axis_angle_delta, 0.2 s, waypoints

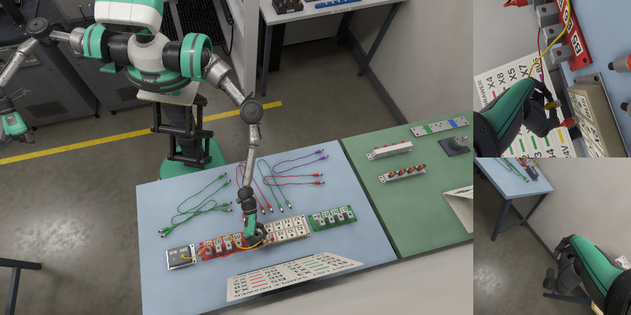R 384 -506 1080, 7 -6 -100, 77 64 1, 14, tips 17 26 106, 17 67 108, 6 43 74, -10 40 66, -21 39 59. L 606 586 924, 37 81 -46, -91 42 1, 3, tips 17 -33 107, 19 -57 109, 7 -45 62, -10 -43 56, -22 -41 51. Base. Camera 801 542 2021, -46 -12 -88, -20 98 -3

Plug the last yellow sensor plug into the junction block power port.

right position: 0.0 0.0 0.0; rotation: -0.88 -0.25 0.40 0.3; gripper: 1.5; thumb: 0.0 0.0 0.0; index: 0.0 0.0 0.0; middle: 0.0 0.0 0.0; ring: 0.0 0.0 -0.1; little: 0.0 0.0 0.0
left position: 0.0 0.0 0.0; rotation: -0.72 0.70 0.05 0.4; gripper: 0.0; thumb: 0.1 -0.7 -0.3; index: 0.1 0.8 -0.4; middle: 0.0 0.0 0.0; ring: 0.0 0.0 0.0; little: 0.1 0.1 0.1
base: 0.0 0.0 0.0
